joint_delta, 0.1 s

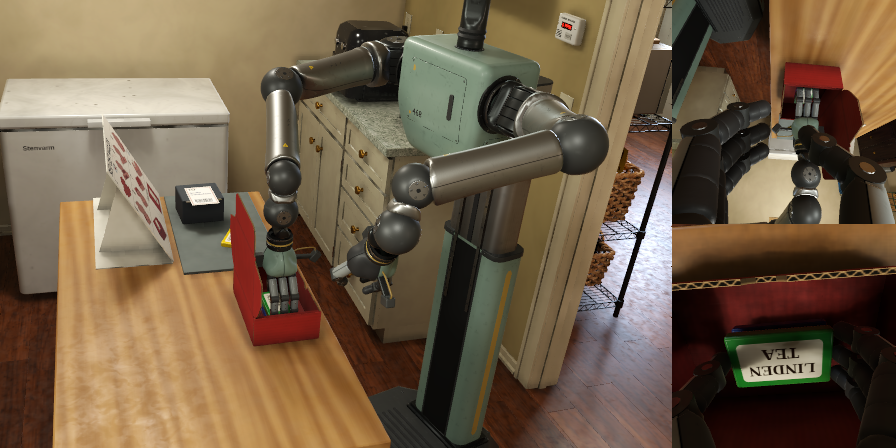R joints 85 3 -115 74 -64 3 86, 532 9 900, -1 1 -100, 23 97 1, 92, tips 0 -58 144, 23 52 146, 0 52 146, -23 52 146. L joints 114 58 -127 89 -58 50 -65, 523 291 1116, -14 -62 -77, 97 -22 0, 25, tips 0 22 145, 23 -21 147, 0 -20 147, -23 -21 146. Torso joints 861. Base. Camera 1227 1240 1821, -50 -74 -45, -85 53 9

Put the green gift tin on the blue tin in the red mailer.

R494500498498505493498499 L500501499499500501498501t500501501i500500501m500500501r500500500 B500500500
